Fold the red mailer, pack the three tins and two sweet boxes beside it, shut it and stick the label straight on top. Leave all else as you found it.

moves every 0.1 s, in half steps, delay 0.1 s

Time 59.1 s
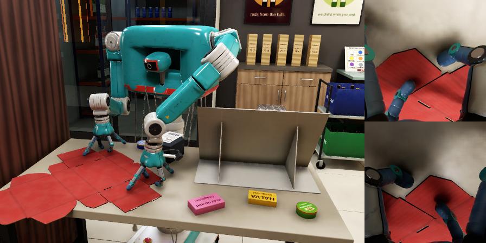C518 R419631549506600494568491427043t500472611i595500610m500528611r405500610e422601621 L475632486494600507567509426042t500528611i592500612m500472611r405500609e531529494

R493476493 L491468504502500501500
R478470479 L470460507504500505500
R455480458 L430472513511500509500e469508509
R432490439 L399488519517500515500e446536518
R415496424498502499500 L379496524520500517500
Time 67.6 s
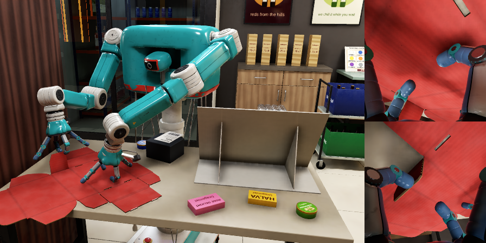C518 R393614504515597483566477429042t500473611i595500610m500528611r405500609e401581581 L435630493476594526564535431041t500527611i593500611m500472611r405500610e505547510

R506500490503500502500
R521498473507500507500
R533502462509500508500
R537508459
R532516463503500502500
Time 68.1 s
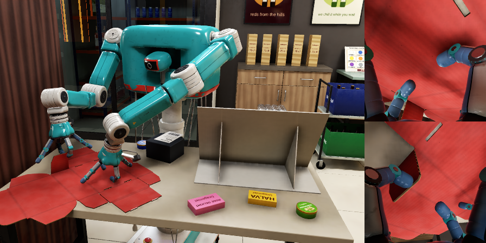C518 R399615497511599488567484428043t500472611i595500610m500528611r405500609e404575574 L435630493476594526564535431041t500527611i593500611m500472611r405500610e505547510

R526524469
R521528473
R519530477502500501500
R516532482
R510536487
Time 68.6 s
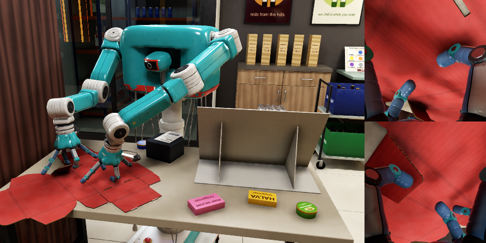C518 R405623490510599490567486427043t500472611i595500610m500528611r405500609e408569568 L435630493476594526564535431041t500527611i593500611m500472611r405500610e505547510

R505534492
R503532495
R502522497
R501514498500500500500
R499494502
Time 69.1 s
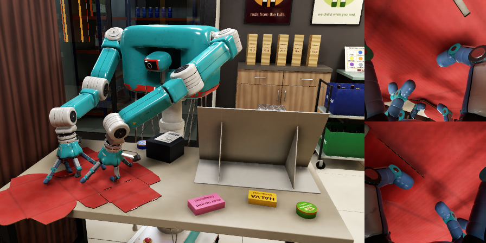C518 R406629489509599490567486427042t500473609i595500610m500528611r405500609e409567566 L435630493476594525563535431042t500527611i593500611m500472611r405500610e505547510

R495458504t500499504
R485424512 Lt500503502
R477410521
R480432521t500500499
R489468510
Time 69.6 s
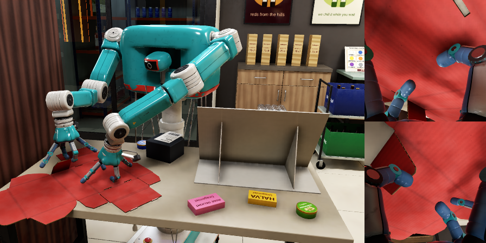C518 R403612493510599489567486427043t500472612i595500610m500528611r405500609e406571570 L435630493476594526564535431041t500527611i593500611m500472611r405500610e505547510

hold
hold
hold
hold
hold
